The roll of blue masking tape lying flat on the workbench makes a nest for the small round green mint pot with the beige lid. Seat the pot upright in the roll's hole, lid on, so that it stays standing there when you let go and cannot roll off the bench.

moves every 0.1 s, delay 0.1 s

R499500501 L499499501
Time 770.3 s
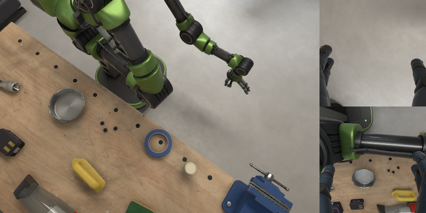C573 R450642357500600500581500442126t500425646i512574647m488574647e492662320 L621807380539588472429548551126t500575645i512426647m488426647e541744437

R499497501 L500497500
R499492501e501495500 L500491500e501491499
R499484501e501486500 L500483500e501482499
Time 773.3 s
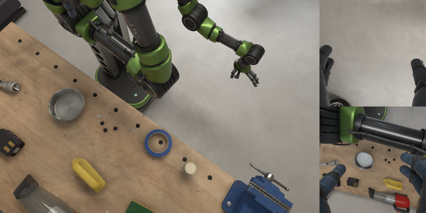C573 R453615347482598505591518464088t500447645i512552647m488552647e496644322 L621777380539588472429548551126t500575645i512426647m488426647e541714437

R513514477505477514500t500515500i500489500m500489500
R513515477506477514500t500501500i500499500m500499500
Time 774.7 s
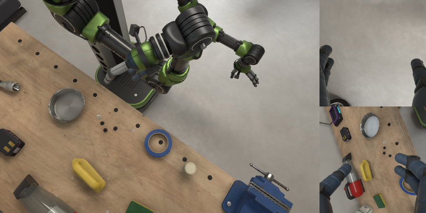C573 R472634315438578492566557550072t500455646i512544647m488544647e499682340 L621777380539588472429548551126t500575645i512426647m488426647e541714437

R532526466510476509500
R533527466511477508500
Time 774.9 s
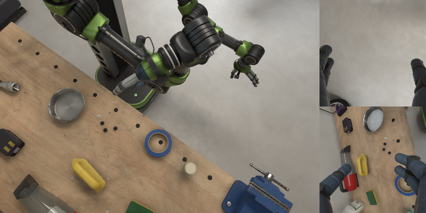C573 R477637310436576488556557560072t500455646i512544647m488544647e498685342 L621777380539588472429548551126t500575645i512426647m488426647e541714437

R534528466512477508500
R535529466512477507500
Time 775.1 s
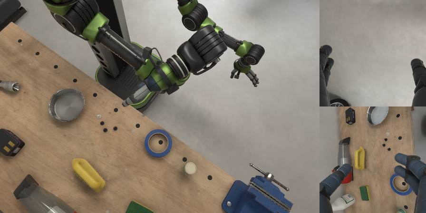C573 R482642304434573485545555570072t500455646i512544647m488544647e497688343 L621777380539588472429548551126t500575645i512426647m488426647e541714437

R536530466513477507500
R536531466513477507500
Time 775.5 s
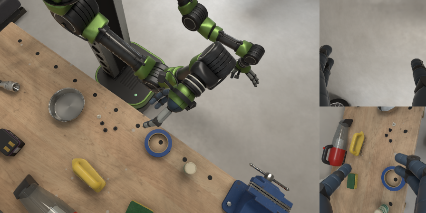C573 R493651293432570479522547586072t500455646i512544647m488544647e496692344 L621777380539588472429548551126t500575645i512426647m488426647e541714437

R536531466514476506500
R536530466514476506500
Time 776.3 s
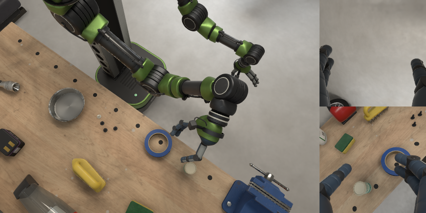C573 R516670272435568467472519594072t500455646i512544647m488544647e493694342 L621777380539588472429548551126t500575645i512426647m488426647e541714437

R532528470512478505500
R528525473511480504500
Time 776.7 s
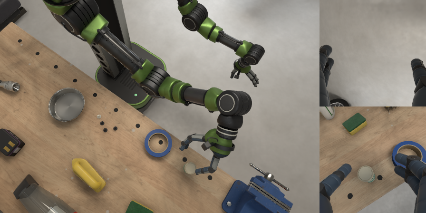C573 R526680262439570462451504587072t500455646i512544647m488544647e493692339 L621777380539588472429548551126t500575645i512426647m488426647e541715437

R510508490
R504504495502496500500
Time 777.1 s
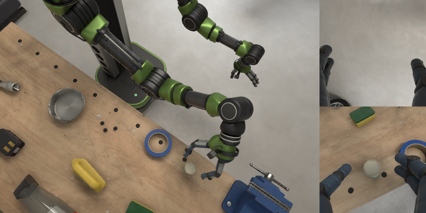C573 R529683259441571461444499583072t500455646i512544647m488544647e493690337 L621777380539588472429548551126t500575645i512426647m488426647e541715437

hold
hold
hold
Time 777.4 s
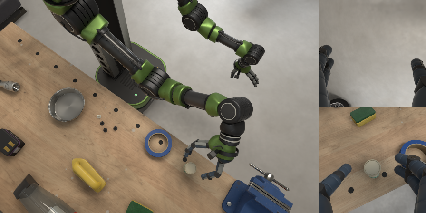C573 R529683259441571461444500583072t500455646i512544647m488544647e493690337 L621777380539588472429548551126t500575645i512426647m488426647e541715437

R499498501
R498498501
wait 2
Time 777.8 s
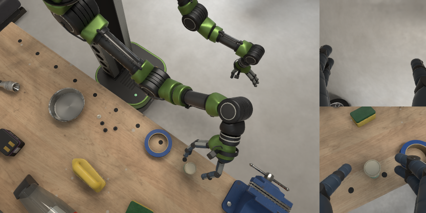C573 R529683259441571461444500583072t500455646i512544647m488544647e493690337 L621777380539588472429548551126t500575645i512426647m488426647e541715437

hold
R499509499t500504500i500496500m500496500
R499520498t500505500i500495500m500495500
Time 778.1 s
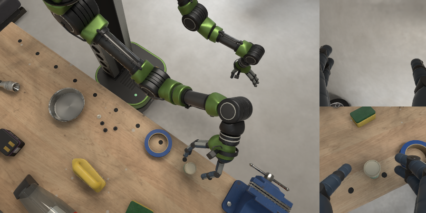C573 R529683259441571461444500583072t500455646i512544647m488544647e493691337 L621777380539588472429548551126t500575645i512426647m488426647e541715437

R499533496t500505500i500495500m500495500
R498540496t500501500i500499500m500499500
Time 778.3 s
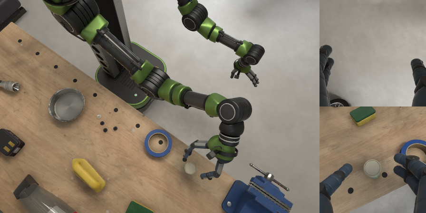C573 R529685259441571461444500583067t500458646i512542647m488542647e492691337 L621777380539588472429548551126t500575645i512426647m488426647e541715437

R497541495t500508499i500494499m500494499
R495538496499499500500t500502500i500498500m500498500
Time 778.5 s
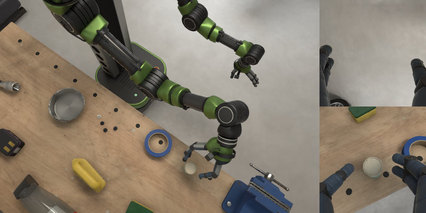C573 R529691258441571461444499583063t500459646i512540647m488540647e491694338 L621777380539588472429548551126t500575645i512426647m488426647e541715437

R495530497t500507499i500495500m500495500
R495523498t500498500i500501500m500501500
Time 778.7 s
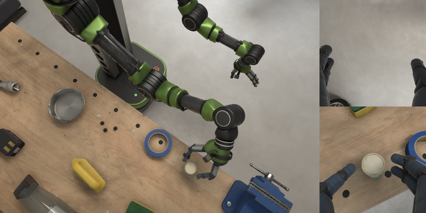C573 R529697257441571460444500583057t500463645i512537646m488537646e489697339 L621777380539588472429548551126t500575645i512426647m488426647e541715437

R496514499i500501500m500501500
hold
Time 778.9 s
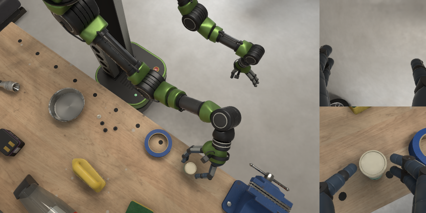C573 R528701256441570460443500582054t500465645i512536646m488536646e487699339 L621777380539588472429548551126t500575645i512426647m488426647e541715437

hold
hold
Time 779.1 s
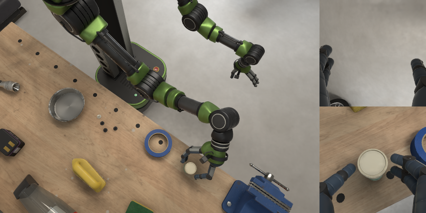C573 R528703256442570460443500582058t500462645i512537646m488537646e487700340 L621777380539588472429548551126t500575645i512426647m488426647e541715437

hold
Rt500504500i500496500m500496500
Rt500505500i500495500m500495500
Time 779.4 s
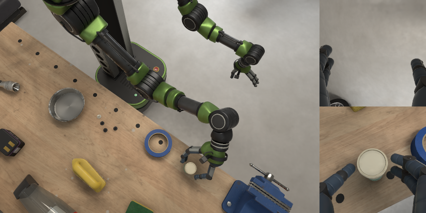C573 R527703256442570460443500582059t500462645i512538646m488538646e487701340 L621777380539588472429548551126t500575645i512426647m488426647e541715437

hold
Rt500505500i500495500m500495500
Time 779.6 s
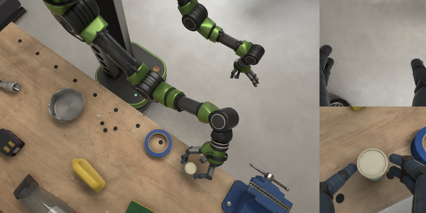C573 R527703256442570460443500582052t500465645i512534646m488534646e487701340 L621777380539588472429548551126t500575645i512426647m488426647e541715437

Rt500505500i500495500m500495500
Rt500505500i500495500m500495500
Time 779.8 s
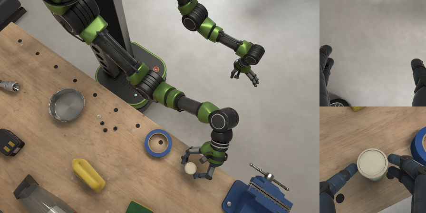C573 R527703256442570460443500582047t500467645i512532646m488532646e487701340 L621777380539588472429548551126t500575645i512426647m488426647e541715437

Rt500505500i500495500m500495500
Rt500505500i500495500m500495500
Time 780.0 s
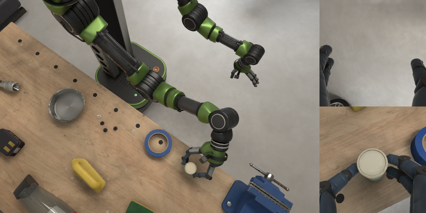C573 R527703256442570460443500582041t500470645i512529646m488529646e487701340 L621777380539588472429548551126t500575645i512426647m488426647e541715437

Rt500505500i500495500m500495500
Rt500504500i500495500m500495500
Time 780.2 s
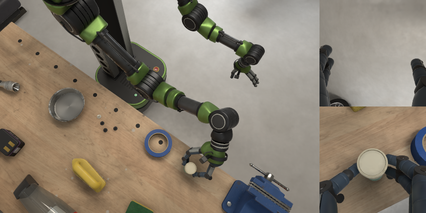C573 R527703256442570460443500582036t500473645i512526646m488526646e487701340 L621777380539588472429548551126t500575645i512426647m488426647e541715437

Rt500499500i500499500m500500501
Rt500503499i500498499m500498499
Rt500507498i500496499m500496499
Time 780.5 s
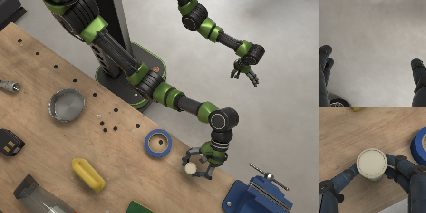C573 R527703256442570460443500582035t500473646i512525647m488526647e487701340 L621777380539588472429548551126t500575645i512426647m488426647e541715437

Rt500510497i500494498m500493498
R499498501
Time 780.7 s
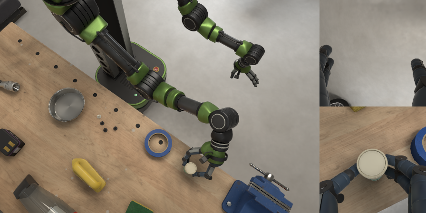C573 R527703256442570460443500582033t500475645i512525646m488525647e487701340 L621777380539588472429548551126t500575645i512426647m488426647e541715437

R499491501t500508498i500493498m500493498
R497481502
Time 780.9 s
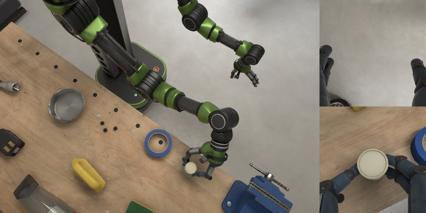C573 R527703256442570460443500582032t500476645i512525646m488525647e487701340 L621777380539588472429548551126t500575645i512426647m488426647e541715437

R493469506i500494499
R486460511
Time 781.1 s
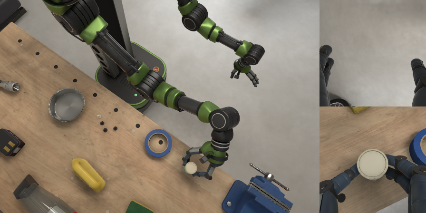C573 R527700256442570459443500582031t500476645i512524646m488525646e487700339 L621777380539588472429548551126t500575645i512426647m488426647e541715437

R474458522
R461461533500501500500
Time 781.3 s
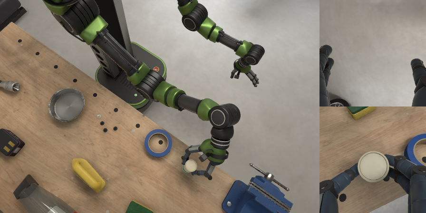C573 R525694258442570459443500582031t500476645i512523646m488525646e487699339 L621777380539588472429548551126t500575645i512426647m488426647e541715437

R450472542
R443483547501501500500
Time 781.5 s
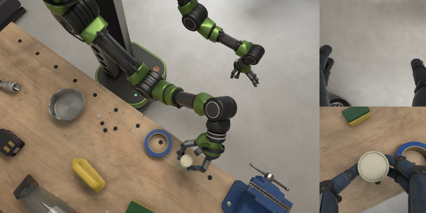C573 R520688263442571459443501582031t500476645i512523646m488525646e487701340 L621777380539588472429548551126t500575645i512426647m488426647e541715437

R443495547
R447504544
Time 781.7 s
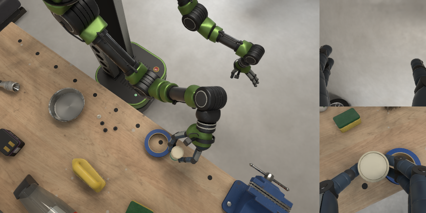C573 R511686270442571459443501582031t500476645i512523646m488525646e484705343 L621777380539588472429548551126t500575645i512426647m488426647e541715437

R458512535
R470516525
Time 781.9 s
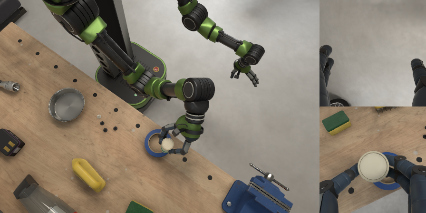C573 R503686277443571460443501582031t500476645i512523646m488525646e480711346 L621777380539588472429548551126t500575645i512426647m488426647e541714437

R482514515
hold
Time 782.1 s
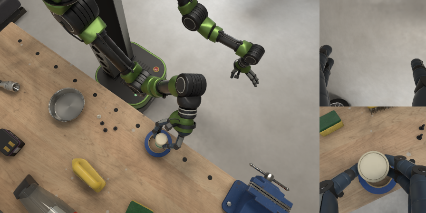C573 R499689281442571460443500582031t500476645i512523646m488525646e477715349 L621777380539588472429548551126t500575645i512426647m488426647e541714437

R496503504500501500500
hold
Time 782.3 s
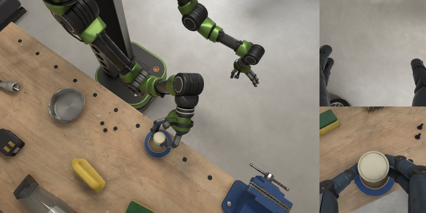C573 R498690282442571460443500582031t500476645i512523646m488525646e475717350 L621777380539588472429548551126t500575645i512426647m488426647e541714437

hold
hold
R498506499502500498500
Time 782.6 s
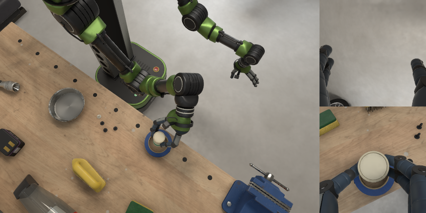C573 R498691282442571460444500583031t500476645i512523646m488525646e475717350 L621777380539588472429548551126t500575645i512426647m488426647e541714437

R498513498504500497500
R498521497506500495500
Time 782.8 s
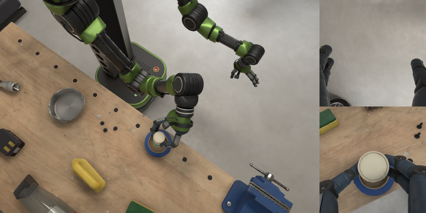C573 R498691282442572461444500583031t500476645i512523646m488525646e475717350 L621777380539588472429548551126t500575645i512426647m488426647e541714437

R498525497507500494500
R499525497507500493500
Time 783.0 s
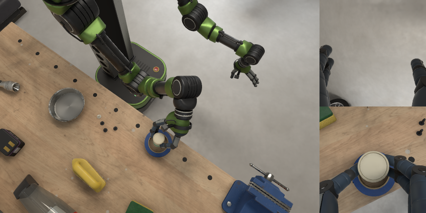C573 R497695281444574463444499583031t500476645i512523646m488525646e473718350 L621777380539588472429548551126t500575645i512426647m488426647e541714437

R499522498506500493500
R499518499505500494500
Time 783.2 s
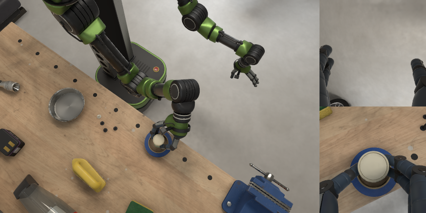C573 R497699281447578466444498583031t500476645i512523646m488525646e472719350 L621777380539588472429548551126t500575645i512426647m488426647e541714437

R499513500504500496500
R499508501
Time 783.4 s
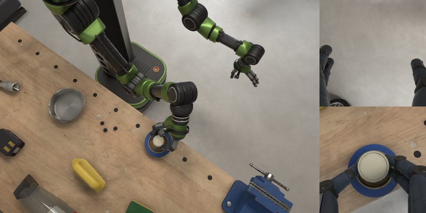C573 R497702281449580468444497583031t500476645i512523646m488525646e470720349 L621777380539588472429548551126t500575645i512426647m488426647e541714437

hold
hold
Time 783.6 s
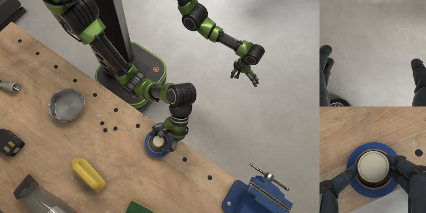C573 R497703281450581469444497583031t500476645i512523646m488525646e469720349 L621777380539588472429548551126t500575645i512426647m488426647e541714437

hold
hold
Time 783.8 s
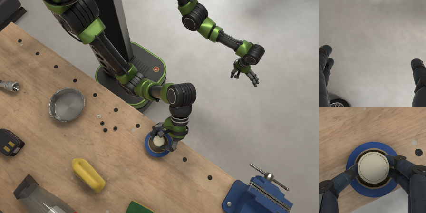C573 R497703281450581470444497583031t500476645i512523646m488525646e469720349 L621777380539588472429548551126t500575645i512426647m488426647e541714437

Rt500503499i500498499m500496499
Rt500499500i500499500m500499500
Rt500498500i500502500m500501500
R499500500t500497500i500503500m500503500
Rt500497500i500504500m500504500
Rt500492500i500509500m500508500
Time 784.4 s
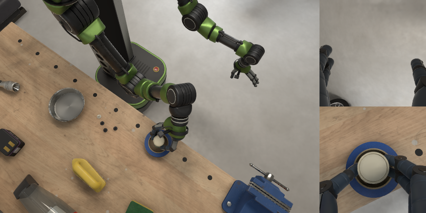C573 R497704281450581470444497583035t500474645i512525646m488526647e469721349 L621777380539588472429548551126t500575645i512426647m488426647e541714437

Rt500484500i500516500m500515500
Rt500478500i500523500m500522500
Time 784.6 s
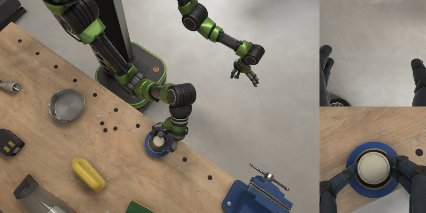C573 R497704281450581470444496583041t500471645i512528646m488529647e469721349 L621777380539588472429548551126t500575645i512426647m488426647e541714437

Rt500482500m500517500
Rt500489500
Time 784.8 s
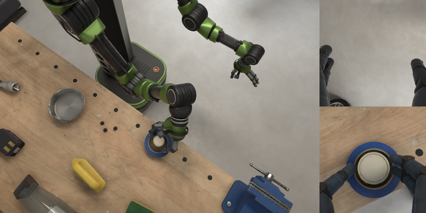C573 R497704281450581470444497583064t500459645i512540647m488540647e469721349 L621777380539588472429548551126t500575645i512426647m488426647e541714437

hold
hold
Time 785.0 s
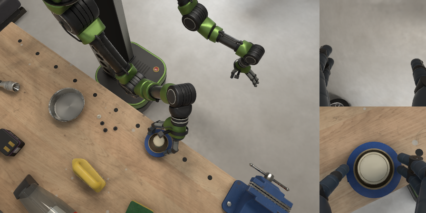C573 R497704281450581470444497583082t500450645i512549646m488549647e469721349 L621777380539588472429548551126t500575645i512426647m488426647e541714437

Rm500501500
hold
R501495502
R503487503
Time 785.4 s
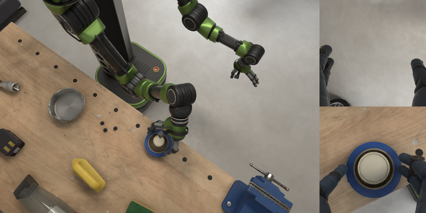C573 R497704281450581470444497583085t500448645i512550646m488550647e469721349 L621777380539588472429548551126t500575645i512426647m488426647e541714437

R507474506
R511460508
